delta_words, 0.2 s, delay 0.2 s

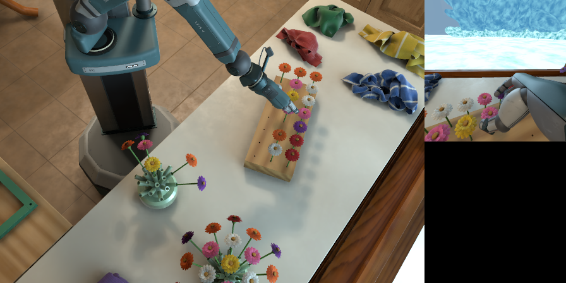R 279 1003 729, 56 77 31, 48 0 -88, 40, tips 15 9 124, 15 84 125, 6 43 74. Base. Camera 1177, 2 87 50, 100 -3 0

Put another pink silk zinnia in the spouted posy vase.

R right 3 down 4 away 2 tipaway 0 open 1t500500500i500500500m500500500
